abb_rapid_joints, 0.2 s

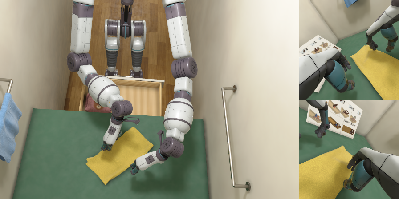R joints 36 11 -35 89 -9 -93 65, 728 -85 868, 1 0 -100, 82 -58 0, 44, tips 22 26 153, 30 90 154, 6 90 155. L joints 63 14 -40 45 75 -65 -55, 869 63 906, 0 -10 -99, -44 89 -9, 44, tips 21 -26 153, 30 -90 154, 6 -90 154. Torso joints 569. Base. Camera 1227 -76 2385, -45 13 -88, 6 99 11
T_ROB_R: MoveAbsJ [36.4,10.5,-35.1,89.5,-9.1,-93.4,65.1], vmax, fine, tool0;
T_ROB_R: g_MoveTo 43.6;
T_ROB_R: Set_thumb [21.5,26.1,153.2];
T_ROB_R: Set_index [29.9,90.1,154.5];
T_ROB_R: Set_middle [5.8,90.1,154.8];
T_ROB_L: MoveAbsJ [62.6,13.5,-40.4,45.1,74.7,-65.1,-54.5], vmax, fine, tool0;
T_ROB_L: g_MoveTo 43.8;
T_ROB_L: Set_thumb [21.2,-25.9,152.9];
T_ROB_L: Set_index [29.9,-89.8,154.5];
T_ROB_L: Set_middle [5.9,-90.4,154.2];
Set_torso [569.4];
Set_base [0.0,0.0,0.0];

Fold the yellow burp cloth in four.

T_ROB_R: MoveAbsJ [36.2,10.6,-35.2,89.6,-9.1,-93.4,65.1], vmax, fine, tool0;
T_ROB_R: g_MoveTo 44.1;
T_ROB_R: Set_thumb [21.7,26.6,153.0];
T_ROB_R: Set_index [29.8,89.7,154.4];
T_ROB_R: Set_middle [5.8,89.8,154.4];
T_ROB_L: MoveAbsJ [62.5,13.4,-40.6,45.3,74.5,-65.2,-54.5], vmax, fine, tool0;
T_ROB_L: g_MoveTo 44.0;
T_ROB_L: Set_thumb [21.2,-25.6,152.9];
T_ROB_L: Set_index [29.9,-89.9,154.5];
T_ROB_L: Set_middle [5.9,-91.1,154.2];
Set_base [0.0,0.1,0.0];
